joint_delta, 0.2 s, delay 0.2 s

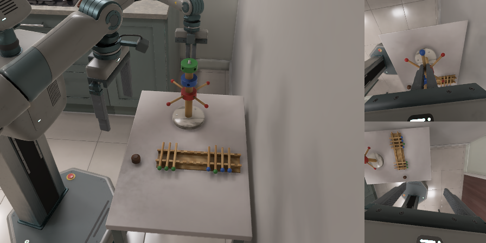R joints 133 33 -94 96 -51 105 -113, 498 -153 483, 0 0 -100, 0 -100 0, 128. L joints 123 72 -116 106 -69 83 -46, 530 428 220, 5 -24 -97, 98 21 0, 8. Torso joints 602. Base. Camera 861 -749 1082, -22 69 -69, 95 30 0

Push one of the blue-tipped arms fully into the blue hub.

R501496500499501500502500 L498504502498499503497515 B500499498
